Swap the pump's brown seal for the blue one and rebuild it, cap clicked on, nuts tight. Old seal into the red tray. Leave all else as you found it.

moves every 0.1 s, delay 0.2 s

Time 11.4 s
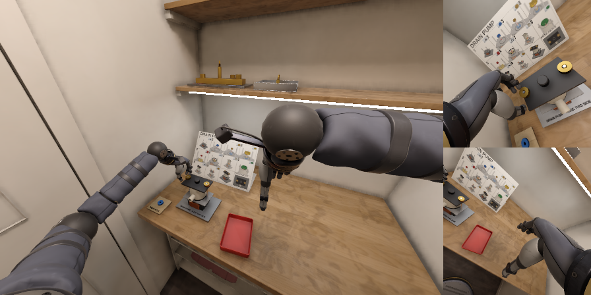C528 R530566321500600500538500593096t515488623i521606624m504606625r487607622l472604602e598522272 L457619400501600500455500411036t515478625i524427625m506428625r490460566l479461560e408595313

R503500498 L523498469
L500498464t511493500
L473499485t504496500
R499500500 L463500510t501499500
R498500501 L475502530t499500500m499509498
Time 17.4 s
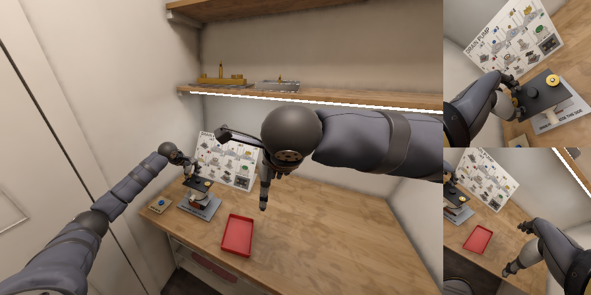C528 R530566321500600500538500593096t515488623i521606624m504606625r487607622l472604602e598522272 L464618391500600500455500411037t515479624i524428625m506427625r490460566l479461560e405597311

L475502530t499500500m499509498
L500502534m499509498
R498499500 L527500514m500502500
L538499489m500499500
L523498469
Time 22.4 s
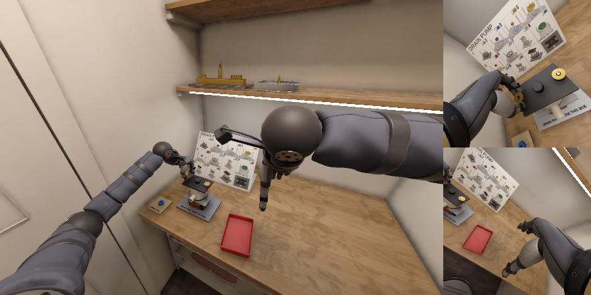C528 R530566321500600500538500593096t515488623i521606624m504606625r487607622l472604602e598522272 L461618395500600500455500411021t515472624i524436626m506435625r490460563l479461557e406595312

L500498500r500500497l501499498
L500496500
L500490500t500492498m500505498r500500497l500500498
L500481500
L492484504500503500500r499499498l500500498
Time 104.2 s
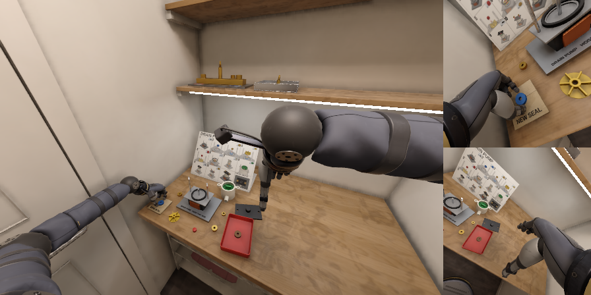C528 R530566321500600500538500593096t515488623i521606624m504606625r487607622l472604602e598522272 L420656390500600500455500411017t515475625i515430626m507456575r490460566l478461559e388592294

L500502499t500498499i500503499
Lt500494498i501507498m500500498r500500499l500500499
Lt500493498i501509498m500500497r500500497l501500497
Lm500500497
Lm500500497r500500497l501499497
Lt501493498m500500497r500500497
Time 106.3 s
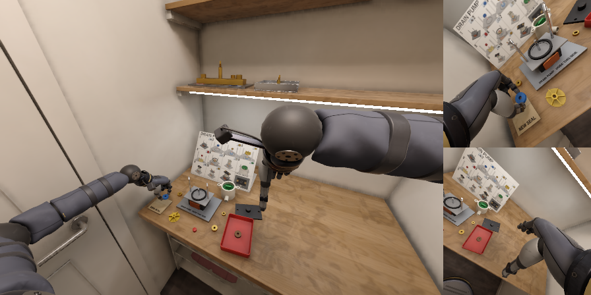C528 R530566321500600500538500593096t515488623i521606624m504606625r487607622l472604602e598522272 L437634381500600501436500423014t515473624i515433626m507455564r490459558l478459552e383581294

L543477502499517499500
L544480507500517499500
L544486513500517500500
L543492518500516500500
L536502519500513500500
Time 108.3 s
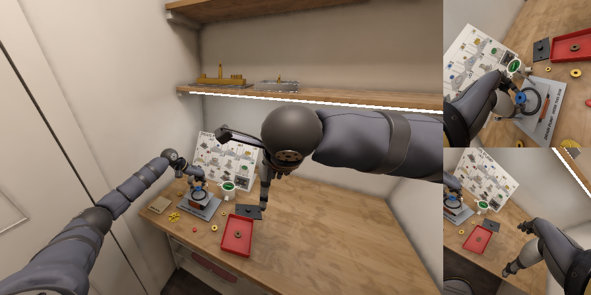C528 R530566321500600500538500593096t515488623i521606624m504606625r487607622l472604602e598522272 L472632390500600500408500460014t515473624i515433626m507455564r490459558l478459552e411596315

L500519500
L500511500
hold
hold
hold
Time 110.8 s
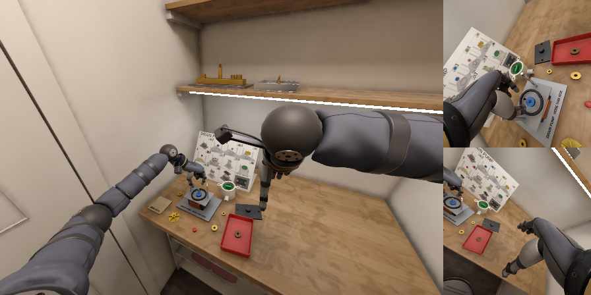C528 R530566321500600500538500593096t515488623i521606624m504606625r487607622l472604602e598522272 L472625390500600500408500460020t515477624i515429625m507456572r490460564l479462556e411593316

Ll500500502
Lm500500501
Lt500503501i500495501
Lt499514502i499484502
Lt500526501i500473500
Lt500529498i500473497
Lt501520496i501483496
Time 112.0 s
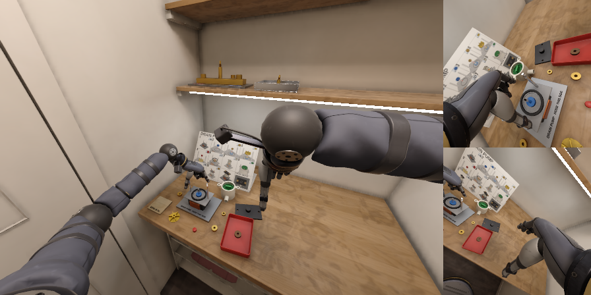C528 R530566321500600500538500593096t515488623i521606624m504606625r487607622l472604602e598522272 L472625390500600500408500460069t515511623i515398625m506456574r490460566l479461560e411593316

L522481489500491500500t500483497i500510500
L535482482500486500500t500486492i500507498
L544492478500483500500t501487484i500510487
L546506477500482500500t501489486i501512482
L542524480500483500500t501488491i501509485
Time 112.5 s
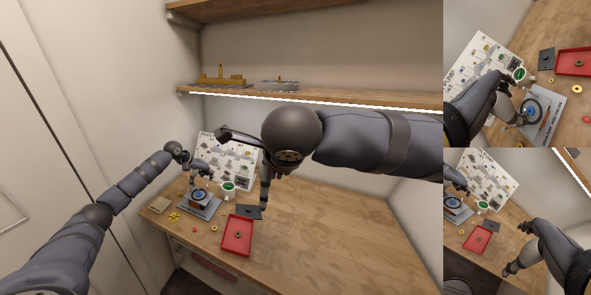C528 R530566321500600500538500593096t515488623i521606624m504606625r487607622l472604602e598522272 L483617384500600500415500447043t516491618i515411625m506456574r490460566l479461560e413594317

L534537484500486500500t500490497i501509494
L525547487500490499500t499498499i499499501
L517551491500493499500t500496499i500503499m500500498r500500499l500499498e508521489
L510550495500496500500t501500500i501505499m500500501r500500501l500499500
L505544497501498500500t501499500i501506499m500500501
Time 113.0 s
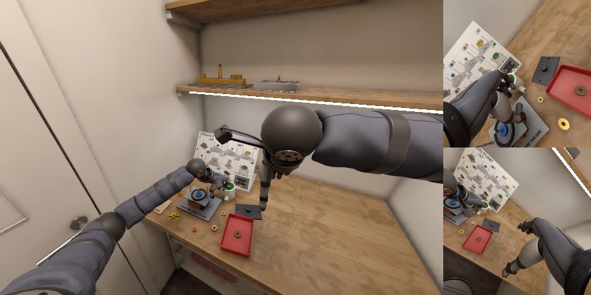C528 R530566321500600500538500593096t515488623i521606624m504606625r487607622l472604602e598522272 L501634375500600500431500427022t516478606i516425609m506456574r490460566l479461560e420605314

L502533498501499500500i500501500m500500501
L501521499t500496499i501504499m500500498r500500499l501500499
L500509500t500499500i500501500m500500499r499500500l501500500
Lt500498499i501504499r500500499
Lt500501501i500499501m500500501r500499500
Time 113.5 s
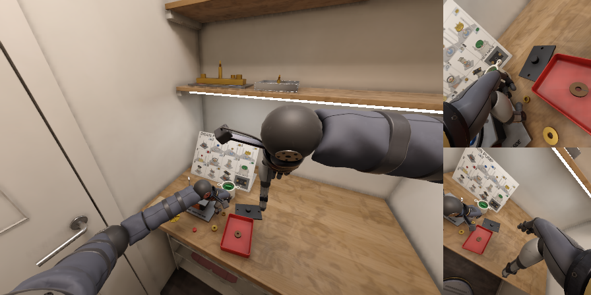C528 R530566321500600500538500593096t515488623i521606624m504606625r487607622l472604602e598522272 L504653374500600500434500425015t517474606i517432607m506456573r490460566l479460559e422610310

hold
L500501500i499498501
L501506500
L501512499
L501518499
L500521500
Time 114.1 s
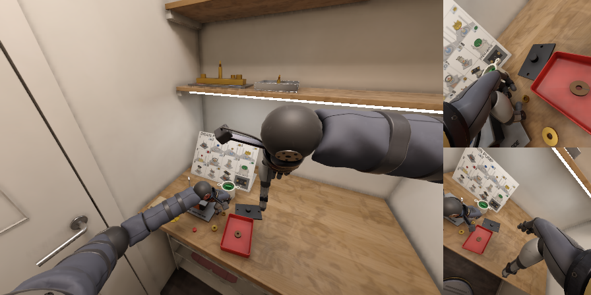C528 R530566321500600500538500593096t515488623i521606624m504606625r487607622l472604602e598522272 L504654374500600500434500425016t517475607i517431608m506456574r490459566l479460560e422611310

L500519500
L500513500
L500507500
hold
hold
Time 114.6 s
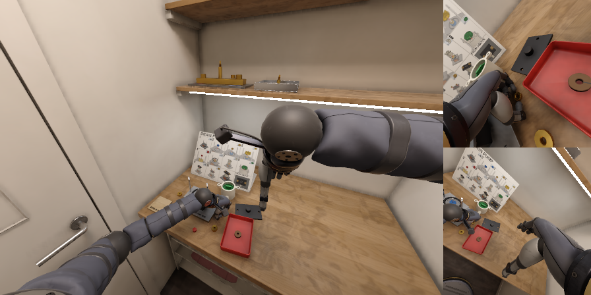C528 R530566321500600500538500593096t515488623i521606624m504606625r487607622l472604602e598522272 L504663374500600500434500425016t517475607i517431608m506456574r490459566l479460560e423614308

hold
Lt500496500i500504500
Lt500495500i500505500
hold
Li500505501
hold
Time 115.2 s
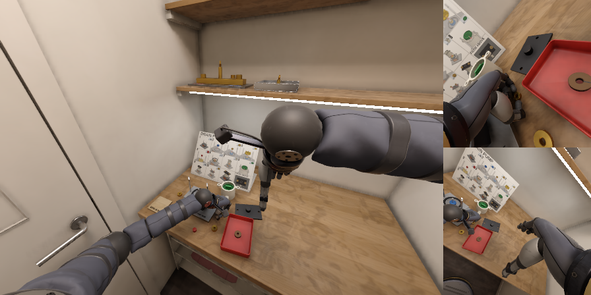C528 R530566321500600500538500593096t515488623i521606624m504606625r487607622l472604602e598522272 L504663374500600500434500425010t517471607i518435607m506456574r490459566l479460560e423614308

Lt500498500i500505500
Lt500501499i500501499
L500501499t500499499i500502499m500500499r500500499l500500499
Lt501496498i501504498m500500497r500500497l500500497
Lt501495498i501505498
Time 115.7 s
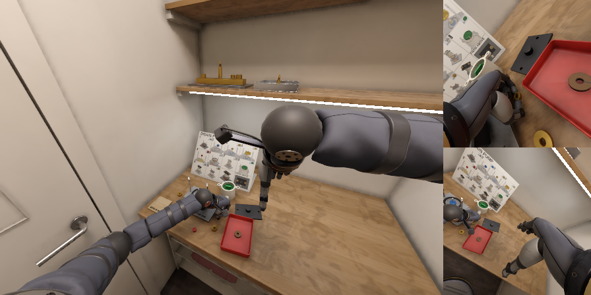C528 R530566321500600500538500593096t515488623i521606624m504606625r487607622l472604602e598522272 L504663374500600500434500425008t517471606i518438607m506457574r490459566l479460559e423614308

Lm500500497r500500497l501500497
Lt500495498i501506498m500500497r500500497
L500500500i501507498m500500497l500500498
Lm500500497r500500497l500500498
L500499500m500500497l500500498
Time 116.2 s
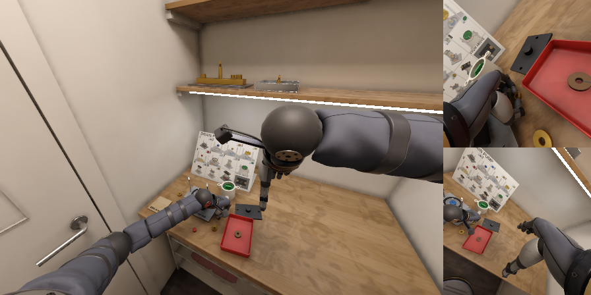C528 R530566321500600500538500593096t515488623i521606624m504606625r487607622l472604602e598522272 L504663374500600500434500425006t518469606i518439608m506456569r490460561l479460555e423614308

L500498500m500500497r500499497l500499498
L500496500
L500493501m500499497r499499498l500499498
L500490500
L500490500
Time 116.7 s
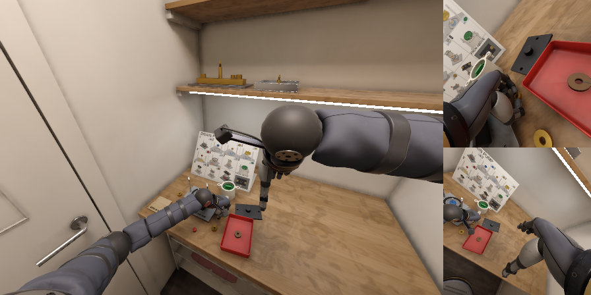C528 R530566321500600500538500593096t515488623i521606624m504606625r487607622l472604602e598522272 L504662374500600500434500425006t518469606i518439608m506456564r490459557l479459552e423613308

L500489500r500499499l500499499
L500478501
L499465501
L496455502500501500500
L493450503499503500500
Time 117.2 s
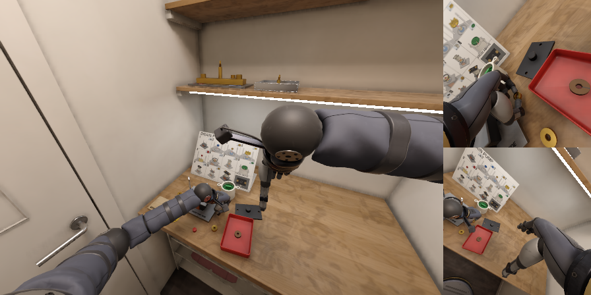C528 R530566321500600500538500593096t515488623i521606624m504606625r487607622l472604602e598522272 L504651374500600500434500425007t518469606i518439608m506455563r490458556l478458551e422610310

L489449505499505500500
L485451507500507500500
L478454511500510500500
L472459514500512500500
L466470517499515500500
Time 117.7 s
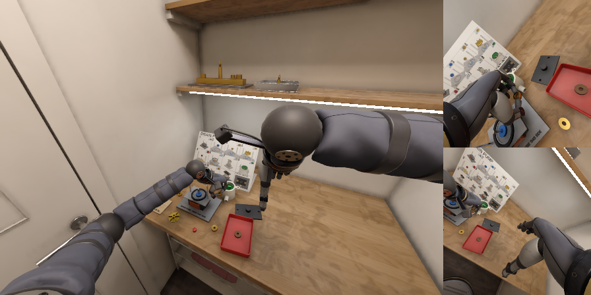C528 R530566321500600500538500593096t515488623i521606624m504606625r487607622l472604602e598522272 L495623379500600501424500435007t518468606i518439608m506455563r490458556l478458551e417599316

L461484519499517500500
L460502520500517500500
L462517519500516500500
L472529514500512500500
L483532509500508500500
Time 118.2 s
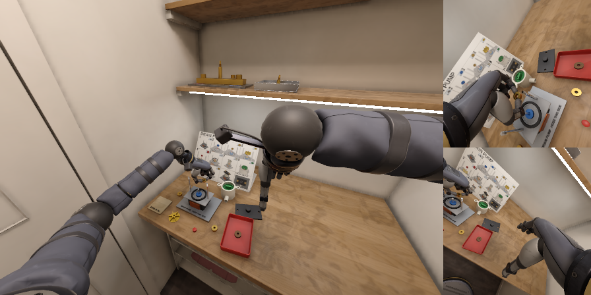C528 R530566321500600500538500593096t515488623i521606624m504606625r487607622l472604602e598522272 L477621388500600500410500457007t518468606i518439608m506455563r490458556l478458551e411592317

L492527503
L497517501
hold
L500502500
hold
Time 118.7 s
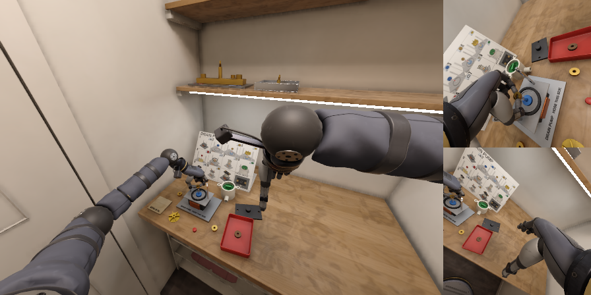C528 R530566321500600500538500593096t515488623i521606624m504606625r487607622l472604602e598522272 L472632390500600500407500463007t518468606i518439608m506455563r490458556l478458551e412595315

hold
L501504501
L501507501
L501510500
L500510500
L500514500
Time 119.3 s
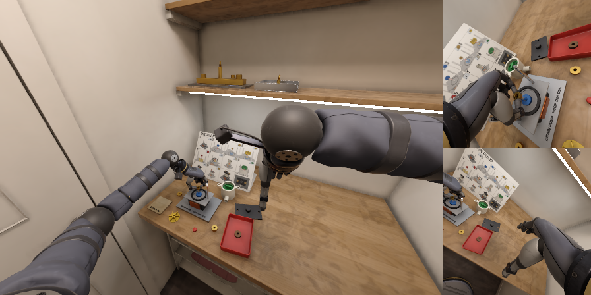C528 R530566321500600500538500593096t515488623i521606624m504606625r487607622l472604602e598522272 L472635390500600500407500463007t518468606i518439608m506455563r490458556l478458551e412596315

L500518500
L500518500
L500513500
L500507500
hold
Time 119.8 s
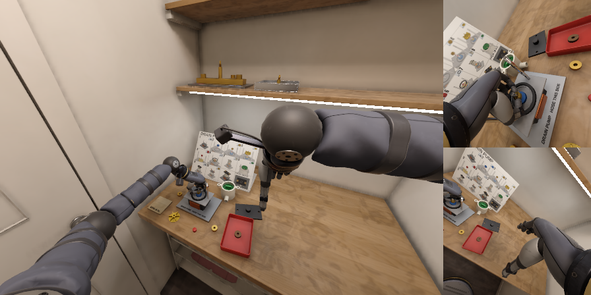C528 R530566321500600500538500593096t515488623i521606624m504606625r487607622l472604602e598522272 L472643391500600500407500463007t518468606i518439608m506455563r490458556l478458551e414599314

L500501499
hold
Lt500497499i501506497r500499500
Lt500499499i500502499r500499500
Lt500501500i500499500r500501500
Lt500502500i500498500r500501500
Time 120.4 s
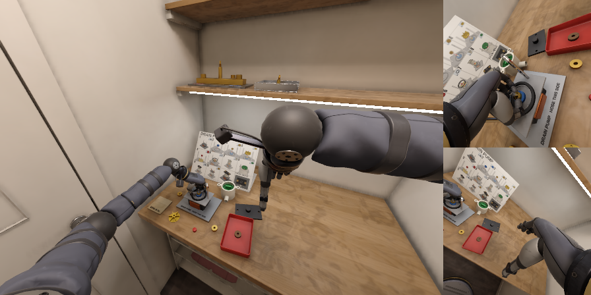C528 R530566321500600500538500593096t515488623i521606624m504606625r487607622l472604602e598522272 L472643391500600500407500463007t518469607i518439608m506455563r490457556l478458551e414599314

Lt500504500i500497500
Lt499505500i499495500
Lt499505500i499492501m500501505r500500503l500502504
Li499492501m500502507r500501503l500501503
Lt500501500i499496500m500501507r500501507l501502505
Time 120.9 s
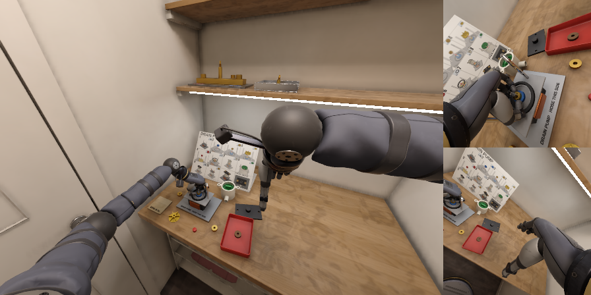C528 R530566321500600500538500593096t515488623i521606624m504606625r487607622l472604602e598522272 L472643390500600500407500463014t517474606i518435607m506455563r490458556l478458551e414599314

Li500500499m500500506r500501505l501501503
Li500502500
Lm500499503r500500502l500500502
L500498500r500500502
L500494500m500500501r500500502l500500502
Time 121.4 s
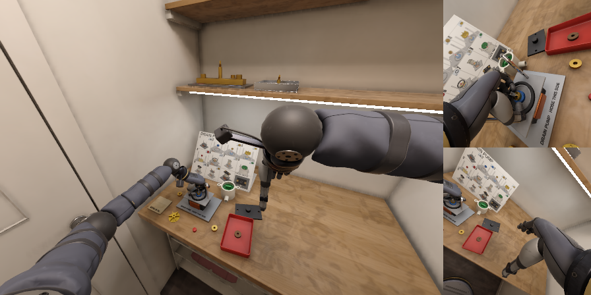C528 R530566321500600500538500593096t515488623i521606624m504606625r487607622l472604602e598522272 L472643390500600500407500463017t517476606i517431608m506457573r490460564l479461557e414599314

L500487500
L500475500r500500501l500500501
L498466498e492485504
L487462491500498500500
L473466482500495500500l501500501
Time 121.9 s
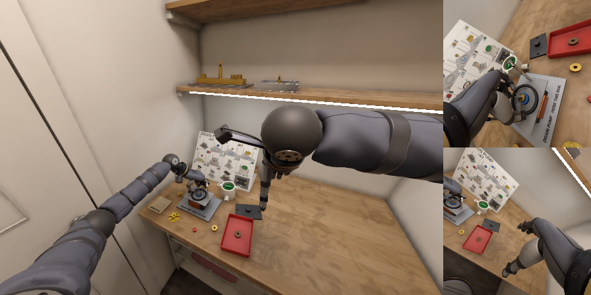C528 R530566321500600500538500593096t515488623i521606624m504606625r487607622l472604602e598522272 L472634390500600500407500463017t517475606i517431608m506457574r490460566l478461559e412596315

L462477474500492500500
L457491470500491500500
L458509470500491500500
L463525474499492500500
L472539480499494500500
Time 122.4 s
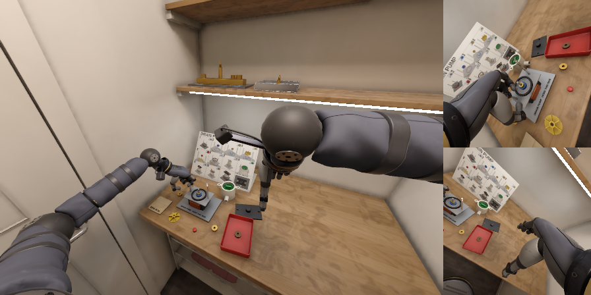C528 R530566321500600500538500593096t515488623i521606624m504606625r487607622l472604602e598523272 L453626378500600501413500451017t517476606i517431608m506457574r490460566l479461560e390586301

L481547486499496500500
L488548492
L494544496500499500500
L497532498
L499520499
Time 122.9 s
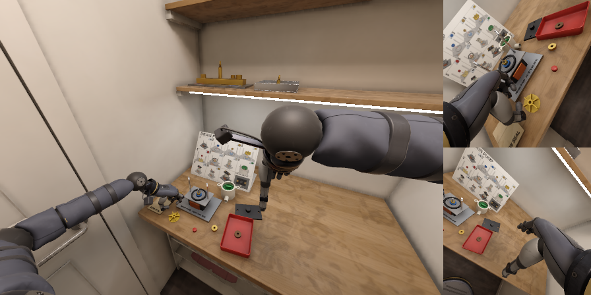C528 R530566321500600500538500593096t515488623i521606624m504606625r487607622l472604602e598523272 L444648371500600500417500445017t517476606i517431608m506457574r490460566l479461560e384587292

L500509500
hold
hold
hold
L500506499500501500500t500498499i500502499
L500513499500503500500t500495499i501505498m500500498r500500498l500500498
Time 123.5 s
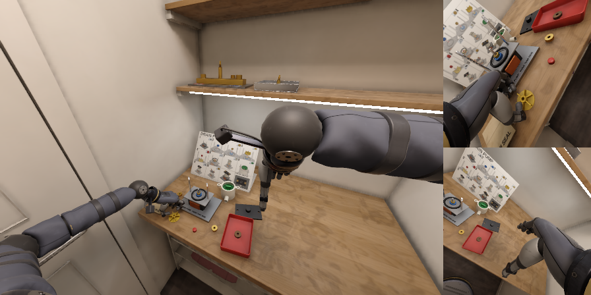C528 R530566321500600500538500593096t515488623i521606624m504606625r487607622l472604602e598522272 L443654370500600500417500445017t517476606i517431608m506457574r490460566l479461560e385589291

L500517499t500499500i500501500m499500500r499500500l500501500
L500515500m500500501
L500509500m500500501r500500501l500500501
L500503500
L500500500
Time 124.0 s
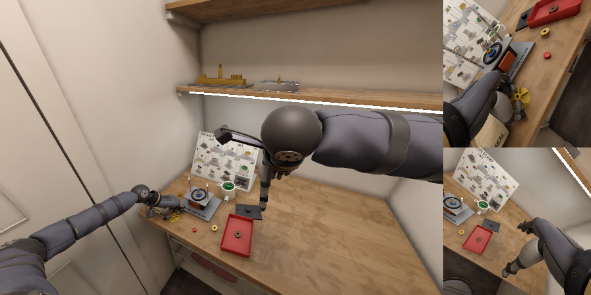C528 R530566321500600500538500593096t515488623i521606624m504606625r487607622l472604602e598522272 L443661370500600500415500447014t517474606i517432608m506457574r490460566l479461560e387594291

hold
Lt500496500i500504500
Lt501495500i501505500
Li501505500
Li500505500
Lt500499500i500505500
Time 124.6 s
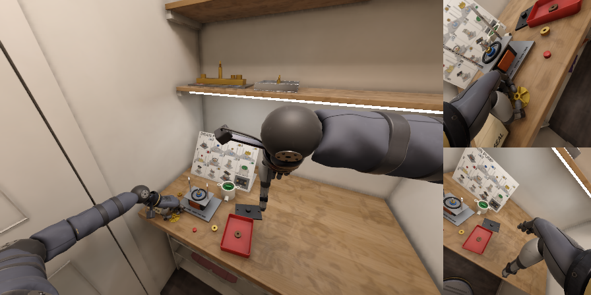C528 R530566321500600500538500593096t515488623i521606624m504606625r487607622l472604602e598522272 L443661370500600500415500447008t518470606i518437608m506457574r490460566l479461560e387594291

Lt499502499i500501499
Lt500498498i501504497m500500498r500500498l500500498
Lt500493497i501506496m500500497r500500497l501500497
Lt501492497i501507497m500500497r500500497
Lt501491496i502509496m500500497r500500497l501499497
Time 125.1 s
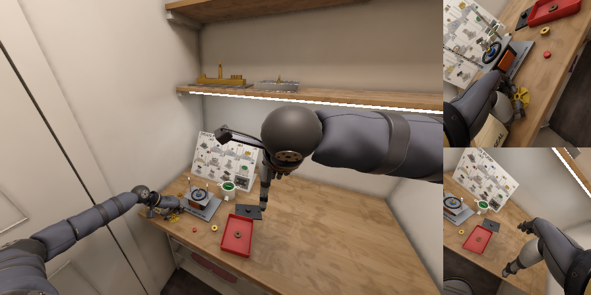C528 R530566321500600500538500593096t515488623i521606624m504606625r487607622l472604602e598522272 L443661370500600500415500447007t517469606i518439607m506457572r490460564l479461558e387594291

Li502510496m500500497r500500497
Lm500500497r500500497l500500498
L500499500t501491496i502511495m500500497r500500497l500500498
L500498500
L500495500m500500497r500499497l500499498
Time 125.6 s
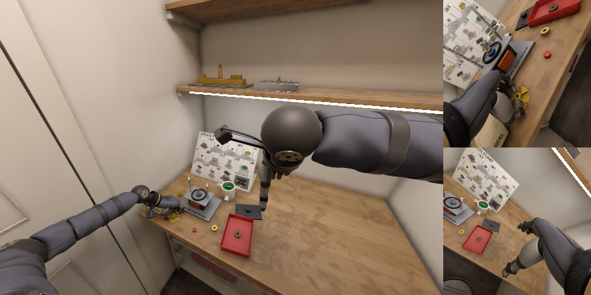C528 R530566321500600500538500593096t515488623i521606624m504606625r487607622l472604602e598522272 L443660370500600500415500447006t518469607i519439608m506457568r490460560l479460554e387594291

L500489500
L500482500t501492496i501509495m500500497l500499498e494487502
L501470500t500495497i500507497m500499498r499499499
L503458501t500496498i500506498l500499499
L507450505500499500500r500498499
